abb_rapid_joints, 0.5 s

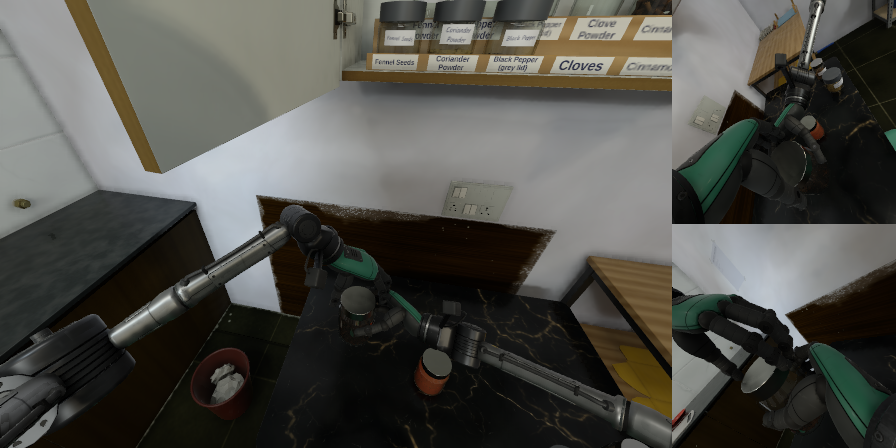R joints 27 51 -63 95 -2 19 129, 439 -49 971, -8 97 -23, 100 8 1, 74, tips 16 1 125, 20 90 126, 3 91 125, -13 89 122, -27 90 109. L joints 50 23 -57 95 70 -72 -27, 433 -46 1026, -1 0 -100, -13 99 0, 90, tips 15 5 125, 21 -99 125, 4 -101 126, -13 -96 122, -28 -96 107. Torso joints 395. Base. Head 0 36. Camera 94 0 1469, 81 0 -59, 0 -100 0
T_ROB_R: MoveAbsJ [26.8,51.2,-63.3,94.7,-1.9,18.5,129.0], vmax, fine, tool0;
T_ROB_R: g_MoveTo 74.2;
T_ROB_R: Set_thumb [15.7,1.4,124.9];
T_ROB_R: Set_index [20.0,90.0,125.6];
T_ROB_R: Set_middle [3.4,91.2,125.2];
T_ROB_R: Set_ring [-13.0,89.4,121.6];
T_ROB_R: Set_little [-27.3,89.8,109.0];
T_ROB_L: MoveAbsJ [50.5,23.1,-56.7,95.3,70.2,-72.0,-26.7], vmax, fine, tool0;
T_ROB_L: g_MoveTo 90.4;
T_ROB_L: Set_thumb [14.9,5.3,125.0];
T_ROB_L: Set_index [20.7,-99.5,125.4];
T_ROB_L: Set_middle [4.0,-100.8,125.6];
T_ROB_L: Set_ring [-12.8,-96.3,122.1];
T_ROB_L: Set_little [-27.6,-95.9,106.6];
Set_torso [394.9];
Set_base [0.0,0.0,0.0];
Set_head [-0.1,35.5];

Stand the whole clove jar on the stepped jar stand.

T_ROB_R: MoveAbsJ [25.1,56.4,-58.7,102.0,1.3,12.0,129.4], vmax, fine, tool0;
T_ROB_R: g_MoveTo 59.6;
T_ROB_R: Set_thumb [16.7,46.4,118.9];
T_ROB_R: Set_index [19.9,65.7,123.9];
T_ROB_R: Set_middle [4.2,78.2,123.4];
T_ROB_R: Set_ring [-12.3,82.2,121.7];
T_ROB_R: Set_little [-27.3,90.1,109.1];
T_ROB_L: MoveAbsJ [50.0,33.2,-47.4,103.4,81.1,-76.2,-31.9], vmax, fine, tool0;
T_ROB_L: g_MoveTo 89.5;
T_ROB_L: Set_thumb [14.7,4.8,124.1];
T_ROB_L: Set_index [20.6,-100.0,125.4];
T_ROB_L: Set_middle [4.2,-99.4,125.6];
T_ROB_L: Set_ring [-12.7,-99.7,121.9];
T_ROB_L: Set_little [-27.6,-98.6,105.3];
Set_base [-0.1,0.0,0.0];
